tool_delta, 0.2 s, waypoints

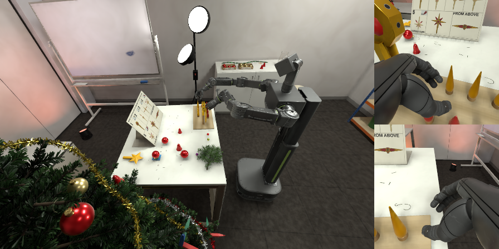R 58 830 1324, -25 79 -56, -91 0 41, 31, tips 13 17 105, 20 61 105, 5 61 105, -8 34 55, -18 33 50. L 119 805 1134, -37 79 49, 79 0 61, 31, tips 13 -17 105, 20 -61 105, 5 -61 105, -8 -34 56, -18 -33 50. Base. Camera 1916, -4 66 75, 100 7 0

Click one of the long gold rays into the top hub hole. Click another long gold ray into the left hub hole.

R518484537500499500501t500500500i500500500m500500500r500500500l500499500 L491448546511501486501t500500500i500500500m500500500r500500500l500500500 B500500500
